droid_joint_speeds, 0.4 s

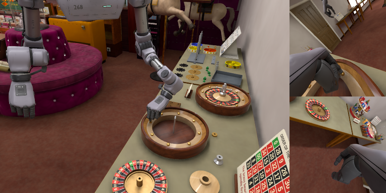R joints -30 11 138 0 -90 0, 244 -332 230, -31 -20 -93, 94 4 -33, 10, tips 15 29 124, 22 64 126, 5 44 74, -11 40 66, -27 38 59. L joints -18 12 102 58 -73 -83, 290 194 69, 5 -16 -99, -26 95 -17, 0, tips 21 -44 80, 20 -48 125, 5 -43 74, -11 -40 67, -27 -38 59. Torso joints 658. Base. Camera 996 -174 686, -78 36 -51, 41 91 2

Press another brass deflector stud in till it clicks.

[0.02, -0.01, -0.01, 0.00, 0.00, -0.01, 0.90, 0.000, 0.000, 0.000, 0.000, 0.000, 0.000, 0.000, 0.000, 0.000, 0.000, 0.000, 0.000, 0.000, 0.000, 0.000, 0.03, 0.00, 0.08, -0.02, -0.06, 0.09, 1.00, 0.000, 0.000, 0.000, 0.000, 0.000, 0.000, 0.000, 0.000, 0.000, 0.000, 0.000, 0.000, 0.000, 0.000, 0.000, 0.002, 0.000, 0.000, 0.000]
